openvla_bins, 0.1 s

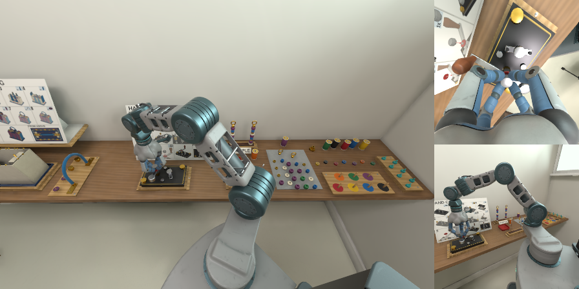R -289 100 804, 0 71 70, -27 68 -68, 17, tips 0 -18 156, 18 0 157, 0 18 157, -18 0 157. Base. Head -43 45. Camera 744, 0 -71 -71

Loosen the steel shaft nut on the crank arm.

128 128 128 128 123 122 4 128 128 128 128 128 128 128 128 128 128 128 128 128 128 128 128 128
